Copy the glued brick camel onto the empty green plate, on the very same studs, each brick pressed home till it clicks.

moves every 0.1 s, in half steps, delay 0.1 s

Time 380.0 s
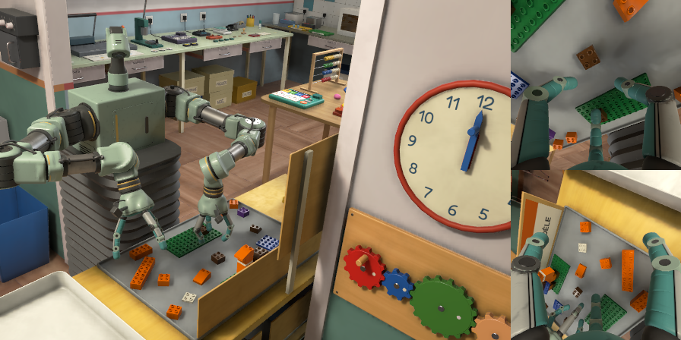C526 R443689516533588466438548562142t500418647i571541647m429541647e359633508 L485712561500600502429501429064t500540646i535480647m465480646e507648626

L517536463
L507524486
L502512497
hold
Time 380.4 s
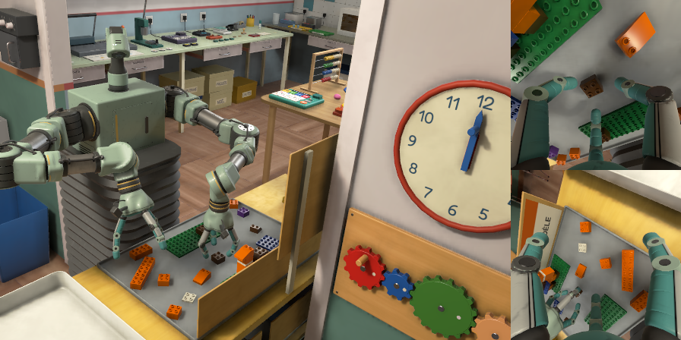C526 R443689516533588466438548562142t500418647i571541647m429541647e359633508 L489718554499600501428500430064t500540646i535480647m465480646e504652622

L501498503498500499500
hold
hold
L499512504t500492500i492504500m507504500
L499524504t500488500i489506500m510506500
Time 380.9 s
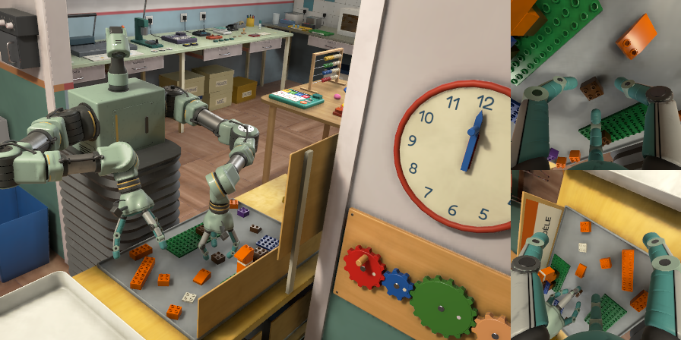C526 R443689516533588466438548562142t500418647i571541647m429541647e359633508 L489718554500600500428500430064t500540646i534480647m466480646e504652622

L498530506500498500500t500488500i489506500m510506500
L499522504t500488500i489506500m510506500
Lt500495500i495503500m509505500
Lt500495500i495503500m504502500
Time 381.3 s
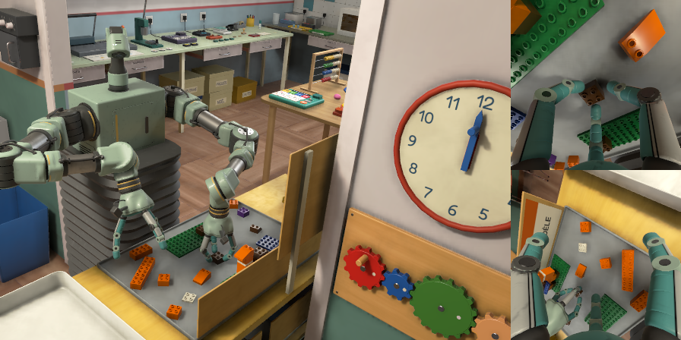C526 R443689516533588466438548562142t500418647i571541647m429541647e359633508 L489722554500600500429500430038t500526647i523487647m476486646e504654623

Lt500498499i496502498m503501498
Lt500493497i488506495m510505495
Lt500487494i480511489m519510490
Lt500484492i475513486m524512487
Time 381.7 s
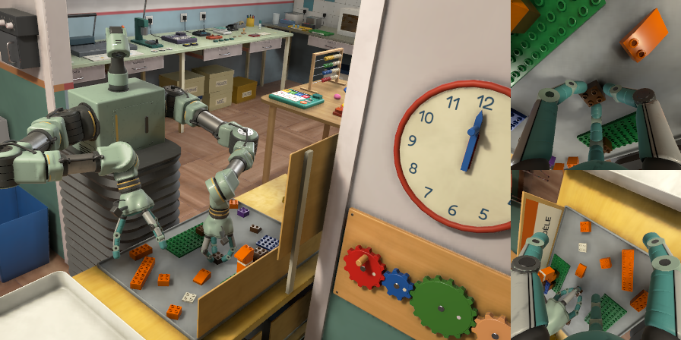C526 R443689516533588466438548562142t500418647i571541647m429541647e359633508 L489723554500600500429500430028t500519645i521490646m478490646e503655623

hold
Lt500488494i476510487
Lm524510488
hold
